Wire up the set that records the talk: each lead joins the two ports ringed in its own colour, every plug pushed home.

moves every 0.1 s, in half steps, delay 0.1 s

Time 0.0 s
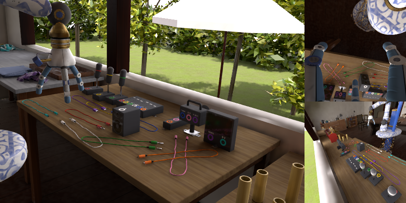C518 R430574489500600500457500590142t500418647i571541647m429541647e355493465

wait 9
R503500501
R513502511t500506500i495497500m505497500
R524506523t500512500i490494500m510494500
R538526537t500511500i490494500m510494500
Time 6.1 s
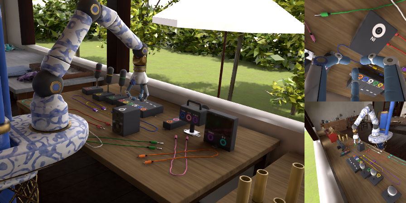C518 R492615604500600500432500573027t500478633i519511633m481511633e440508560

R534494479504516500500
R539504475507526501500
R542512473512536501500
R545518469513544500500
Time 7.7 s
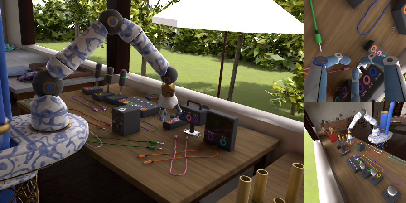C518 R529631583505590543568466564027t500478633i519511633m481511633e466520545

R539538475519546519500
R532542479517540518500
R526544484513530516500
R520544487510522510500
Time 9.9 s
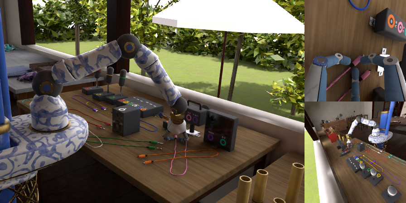C518 R538654580505584554590473534026t500480632i519511633m482511633e481541540

Rt500498501
hold
R503506501
Rt500501501i497498500m502498500
Rt500504501i496497500m504497500
Ri495497500
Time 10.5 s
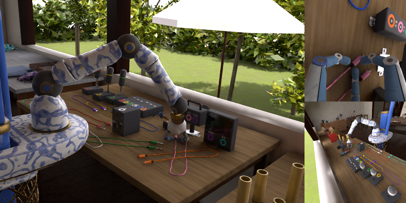C518 R538654580505584554590473534025t500479632i517510633m483510633e481541540

Rt500504501i495497500m504497500
Rt500504500i495497500m504498500
Rt500504500i495497500m504498500
Rt500504500i495497500m505498500
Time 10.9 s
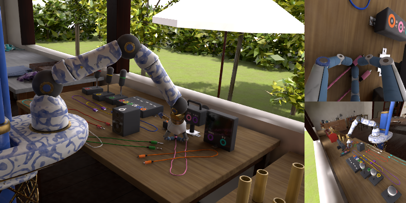C518 R538654580505584554590473534013t500485633i512507633m487507633e481541540

R500504500t500504500i499500500m504497500
Rt500504500m500500499
Rt500502498i495498496m504497496
R500502500t500502497i493497496m505497495
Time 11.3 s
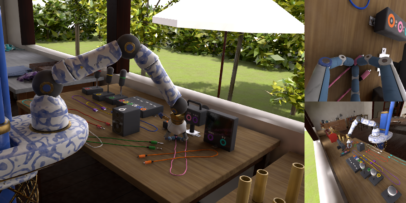C518 R539654580505584555590472534011t500488633i512506633m489507633e481541540

R500490500
R498476501i497498500m505497497
R498468501t500503498
R500464500t500504498m504496498
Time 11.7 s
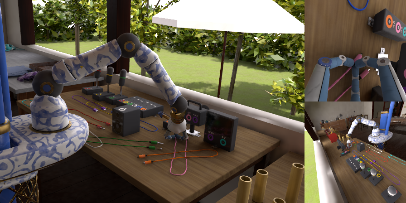C518 R538650580506584555590472534005t500488632i507504630m491506631e480538540

R500468500t500505497i498499499m505496497
R500476500t500506497i497498498m505495496
R500486500m506494495
Rm506493495
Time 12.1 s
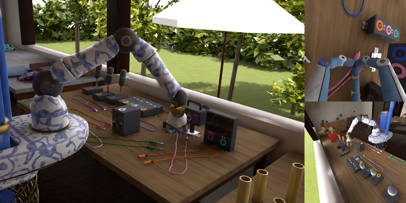C518 R539644580506584554590472534003t500489632i506503630m492506632e478534540

Ri495498497m507495495
hold
hold
R501480502
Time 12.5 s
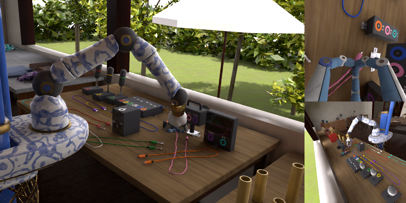C518 R538644580505584554590472534002t500489632i505503629m492506632e478534540

R500460504496498497500
R500444509491496491500e467460522
R500434516487492484500e457452530
R500422521481488478500
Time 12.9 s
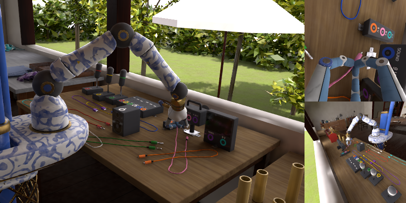C518 R539635582508586551588469537002t500489632i505503629m492506632e471526544

R501416522475486475500t500505497
R501408527466482471500t500506496i495498497m508494493
R500406534460478467500t500507496i494497496m509494493
R500410543458476468500t500508495i493496495m511493492
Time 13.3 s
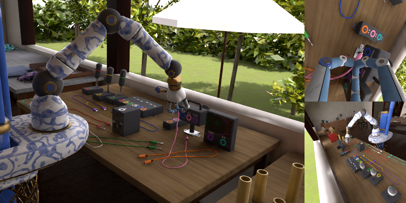C518 R539616587522592534574462555002t500489632i505503629m492506632e455514553

R502418551454476470500
R505436565451476472500
R505458581447476474500i492496495
R507494589447476476500
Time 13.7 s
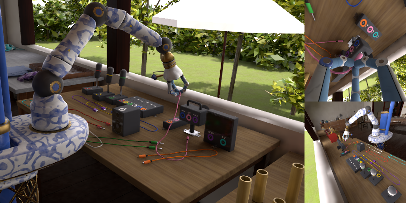C518 R540600598539592508553471579002t500490632i505502629m492506633e443516569

R506524592446476479500
R505556581446478484500
R504578566450480486500
R504586550456484490500e499618571
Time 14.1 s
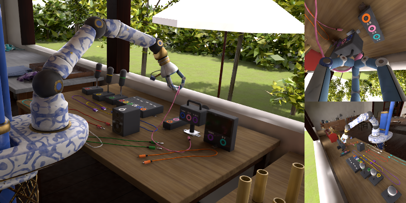C518 R541607616552583480536500593001t500490633i505502630m492505633e442537589

R502586538462488493500
R501580527470490495500t500507495i494497496m510494492
R500570518480492497500t500506496i495498497m508494493
R500556509490496498500
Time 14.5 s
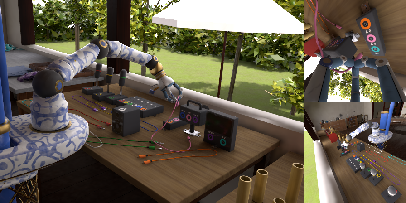C518 R542625623558573464528524593001t500490633i505502630m492505633e444559598

R500540504
R500520500
R500506500
hold
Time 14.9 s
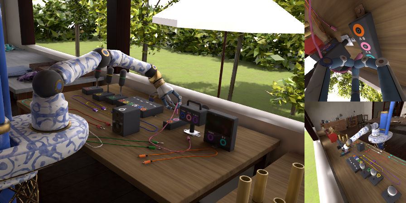C518 R542632623558572463527526593001t500489633i505502630m492505633e445563598

R500500500
hold
hold
hold
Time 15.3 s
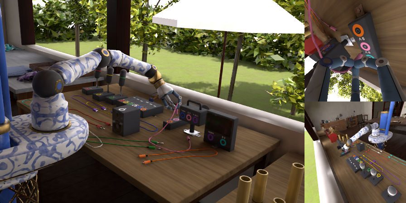C518 R542632624558572463527526593001t500489633i505502630m492505633e445563598

R499506498497500499500
R497512499495500498500
R497514499493500499500
R499512498
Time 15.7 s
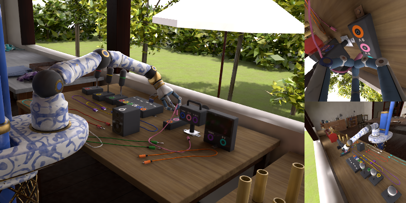C518 R542634623559571461527528592001t500489633i505502630m492505633e445566598

R499506498497500499500
R499502498
R500500500
hold
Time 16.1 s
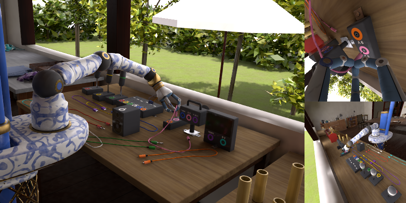C518 R542635623559570460527530591001t500489633i505502630m492505633e445567599

hold
R499504498
R499508498
R500508500
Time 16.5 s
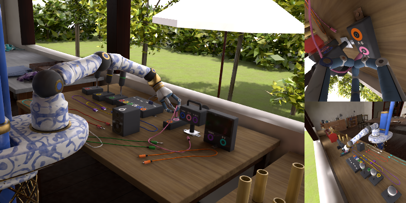C518 R542636623559570459527530591001t500489633i505502630m492505633e445567599

R501506502
R503504501
R504504500
R504504500
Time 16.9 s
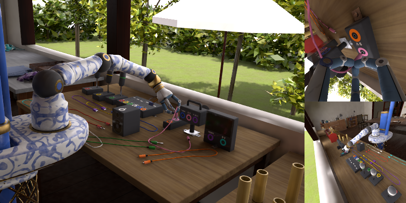C518 R542638623559570459527530591001t500489633i505502630m492505633e446569598

R504502500
R502504499
R499506498
R497508499
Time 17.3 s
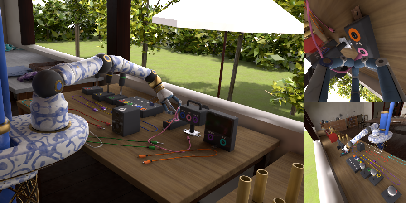C518 R543638623559570460527530591001t500489633i505502630m492505633e447570598

R497510499t500507496i494497497m509494493
R498510501t500508495i493497496m510493492
Rt500509494i492496495m512493491
hold
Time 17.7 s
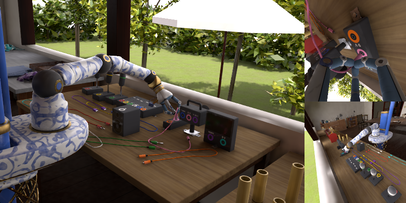C518 R542639623559570460527530591001t500489633i505502630m492505633e446570598

hold
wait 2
R502508499503500505500
R503508496508500511500
R504508495511500517500
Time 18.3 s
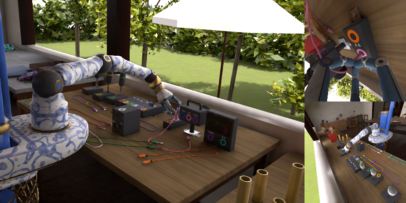C518 R542639623557573461526529592001t500489633i505502630m492505633e448568597

R504508498513500520500
R504508498514500522500
R504510498513500520500
R504512498510500515500
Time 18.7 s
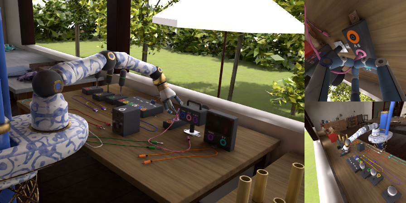C518 R543639623545584469522523595001t500489633i504502630m491505633e454565593

R502518499507500510500
R500526500
R500534500502500504500
R499540498
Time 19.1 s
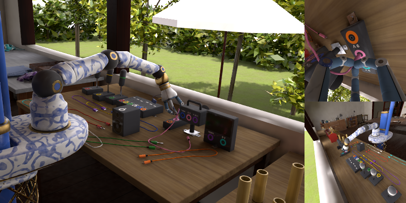C518 R543640623542586472521521596002t500489632i504502629m491505633e455564592

R501546497
R503552496t500508497i495498498m511494494
R504506503500500500500t500506499i498500501m507497497
hold
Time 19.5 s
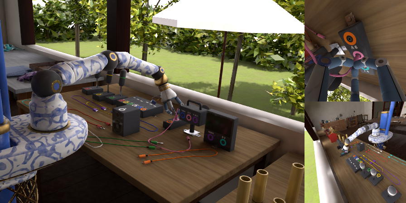C518 R542641624543586472521521596002t500488632i504502629m491505633e455564592

hold
R504508500
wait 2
R504510500
R504512500
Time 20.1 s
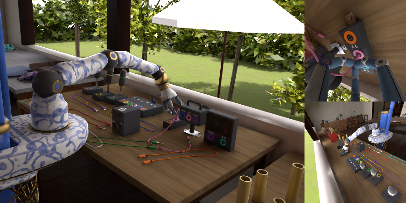C518 R542640624543586472521521596002t500489632i504502630m491505633e455564592

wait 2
R504508500t500505498
R504502500
R504496500i498499500
R504494498
R502494499
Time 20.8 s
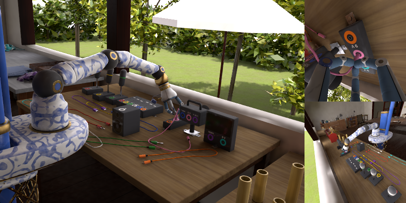C518 R543640624543586472521521596002t500489633i505502631m492506633e455563592

Rt500504498i498500499m505496496
Rm504496497
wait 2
Ri499500500
Rt500501498i501501500m501498498
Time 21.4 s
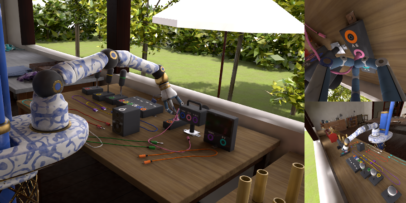C518 R543639624543586472521520596002t500489633i506503631m492506633e455563592

Rt500498499i505504501m497500499
Rt500495499i508505501m494502499
Rt500495500m494502500
hold
hold
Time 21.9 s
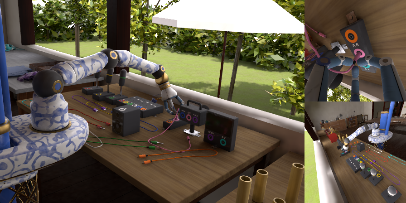C518 R543639624543586472521520596015t500484633i513507632m487508633e455563592

R500500500
R500496500t500498500i502502501m498501500
R498480501t500495500i505503501m495503500
R494456501i505503500
R494432497503502501500
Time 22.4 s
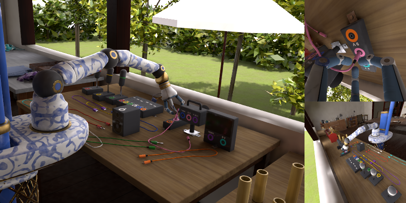C518 R543636624543586472521520596022t500481633i516509633m484509633e454560592

R496410493508504502500
R500390487515508503500
R503376480520510503500
R505372475523512506500
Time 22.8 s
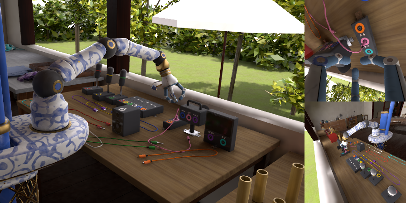C518 R542615622541589478525512596027t500479633i518511632m481511633e452543586

R508370473524514507500
R510368472527516508500
R510370468530516509500
R511380453529518512500
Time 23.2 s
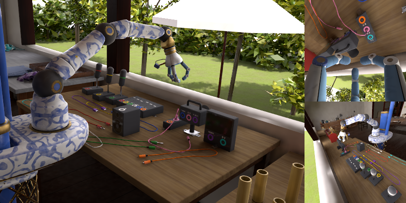C518 R544586617534594493535494594027t500479633i519511632m481511633e455529575

R519392433530518513500
R527430406533518514500
R533478387532520517500
R531534393530520518500e514472438
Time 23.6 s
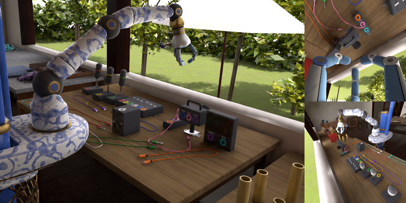C518 R548566600525596512549477584027t500479633i519511632m481511633e461522558

R524582414530518518500e511484453
R515612440528520519500
R511624462527518520500
R508632473524518519500
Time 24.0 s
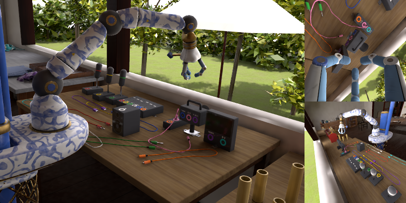C518 R553585584514594530565468569027t500479633i519511632m481511633e466522550

R507632476522516520500
R506632477522514520500
R506630477521514518500
R504628478518512517500
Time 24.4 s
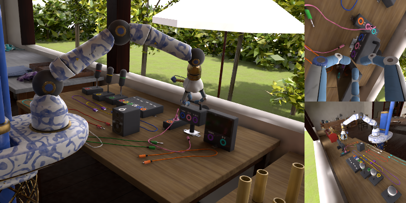C518 R554615579504589545577469555027t500479633i519511632m481511633e477533543

R506624481515510515500
R503610485510508510500
R502590490506506508500
R501564493e518548500
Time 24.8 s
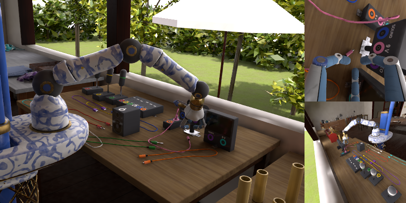C518 R555641575498584554584473547027t500479633i519511632m481511633e486550538

R501546497
R500522500
hold
R499498498500500500500
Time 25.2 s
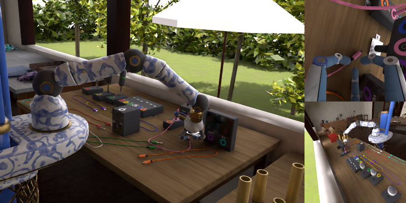C518 R555649575497584554585473546027t500479633i519511632m481511633e487554539

R500498500
hold
hold
R496508509
R493516517502498499500
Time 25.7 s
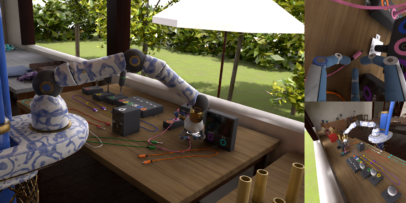C518 R554649576497584554585473546027t500479633i519511632m481511633e487554539

R497518515
R498516510
R498516505
R498514501
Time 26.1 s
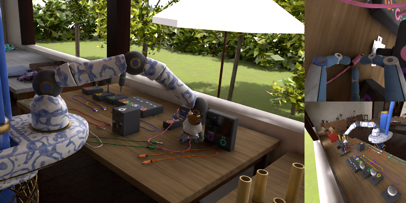C518 R554653578497584555584473546027t500479633i519511632m481511633e488557540

R499508498
hold
Rt500499501
Rt500498501
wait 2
R503506501t500502501i498499500m502498500
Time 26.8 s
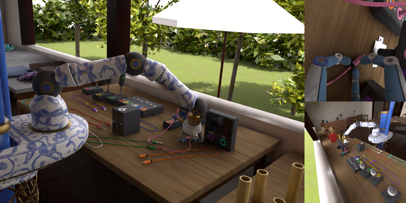C518 R554654578497584555584473546026t500480632i519511632m482511632e488557540

Rt500504501i496498500m504497500
hold
Rt500504500i496497500m504497500
Rt500504500i496497500m504497500
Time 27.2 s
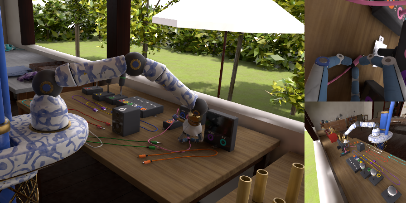C518 R554654578497584554585473546018t500483633i515509632m486508633e488557540

Rt500504500i496497500m504497500
Rt500504500i496498500m504497500
Rt500504500i499500500m504497500
Rt500504500i500501500m500500499
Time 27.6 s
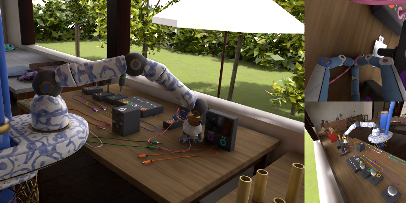C518 R554654578497584555584473546010t500488633i513507633m489506633e488558540

R498504501t500502498i496498497m504498496
R498502501t500502497i494497496m505497495
R500490500m505497497
R500476500i497498500m504497498
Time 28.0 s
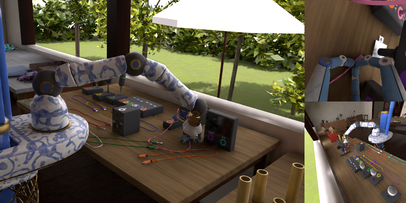C518 R554653578497584555584473546006t500489631i509505630m491506631e488557540

R500468500t500503499m504497498
R498466501t500504498m505496497
R500468500t500505498i498499500m506495496
R500474500t500505497i495497497m507495495
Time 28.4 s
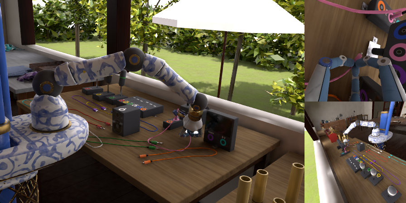C518 R554646578497584555584473546005t500489632i508505631m492506632e486552540

R500484500
Rt500506496i495497497m508495494
hold
hold
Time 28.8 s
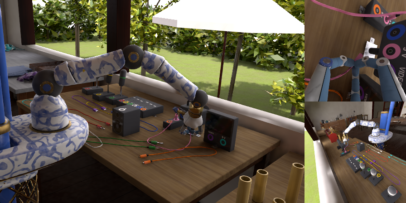C518 R554644578497584555584473546002t500490632i506503629m492506632e486551540

hold
R496486500501502502500
R491474500502504504500
R491476500506512508500
R493486499512520514500
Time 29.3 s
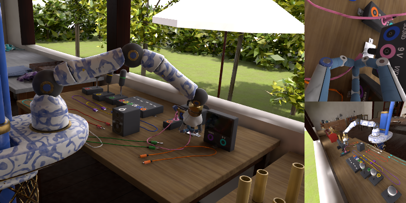C518 R553641578497583556586474544002t500490632i506503629m492506633e485547539

R492490498518526520500
R489492497522532524500
R488492499524536528500
R489492497524536532500
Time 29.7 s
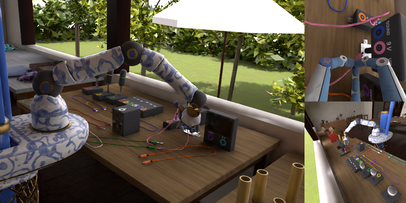C518 R551638578498574568597485520002t500490632i506503629m492506633e485546534

R487494498526534536500
R487496498527534538500
R488496499528532539500i496498498m508494494
R488496499527530542500e507518478
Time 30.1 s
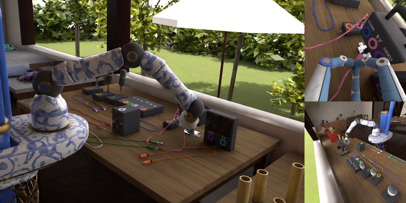C518 R548637578499559581599511493002t500490632i506503629m492506633e486548527

R488496499528528544500e507522480
R487496498527524542500t500506497
R486496499528522544500
R487496500528520544500
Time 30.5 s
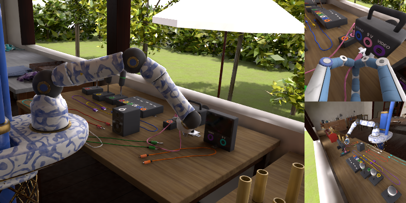C518 R545635578500540591586547479002t500490632i506503630m492506633e488553522

R488494502526516540500
R487494505522512536500
R489492508518508529500
R491492514514506522500
